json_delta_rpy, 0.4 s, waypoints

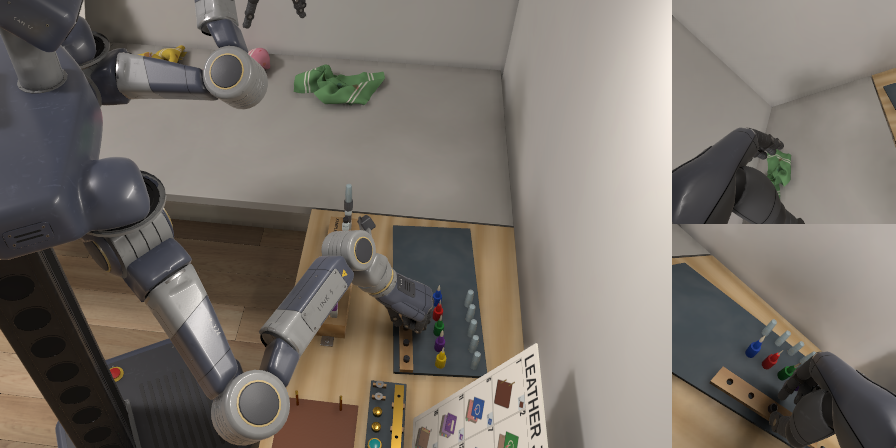R 508 -311 43, 0 0 -100, 89 -46 -1, 7, tips 15 31 124, 15 63 126, 6 44 74, -10 40 66, -21 39 59. L 477 262 382, 0 0 -100, -100 0 0, 96, tips 15 12 123, 21 -106 124, 4 -106 125, -13 -107 122, -28 -104 102. Base. Camera 97 -908 1041, 28 63 -72, 91 -40 0

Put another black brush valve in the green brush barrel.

{"right": {"position": {"x": 0.1, "y": 1.0, "z": -15.2}, "grip": 0.08, "thumb": {"thumb_x": -0.5, "thumb_y": -0.3, "thumb_z": 0.9}, "index": {"index_x": -0.2, "index_y": 0.3, "index_z": 0.0}, "middle": {"middle_x": -0.1, "middle_y": 0.2, "middle_z": -0.3}, "ring": {"ring_x": -0.1, "ring_y": 0.1, "ring_z": -0.3}, "little": {"little_x": 0.2, "little_y": 0.0, "little_z": 0.2}}, "left": {"position": {"x": 0.0, "y": 0.1, "z": 0.0}}, "base": {"forward": 0.1, "left": 0.0, "turn_left": 0.0}}
